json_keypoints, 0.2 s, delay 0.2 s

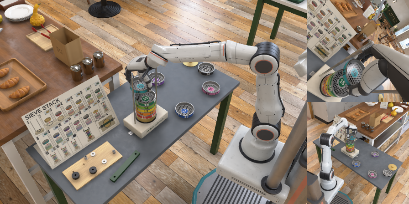R 676 83 265, 0 -17 -99, 99 -12 2, 98, tips 22 7 176, 33 126 178, 9 126 177, -14 60 80, -31 60 72. Base. Camera 7 1006 1303, 38 -59 -72, -84 -54 0
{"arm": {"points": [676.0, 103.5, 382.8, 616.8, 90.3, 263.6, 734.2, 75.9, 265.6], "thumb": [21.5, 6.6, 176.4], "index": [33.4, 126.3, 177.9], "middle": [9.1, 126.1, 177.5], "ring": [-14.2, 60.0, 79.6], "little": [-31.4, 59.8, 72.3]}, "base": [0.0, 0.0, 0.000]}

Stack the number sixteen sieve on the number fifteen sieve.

{"arm": {"points": [648.1, 109.3, 358.0, 593.5, 99.5, 239.7, 694.9, 79.1, 239.8], "thumb": [21.6, 23.2, 176.4], "index": [33.4, 119.1, 178.1], "middle": [9.1, 116.7, 176.6], "ring": [-14.5, 59.5, 79.8], "little": [-30.9, 59.8, 72.2]}}
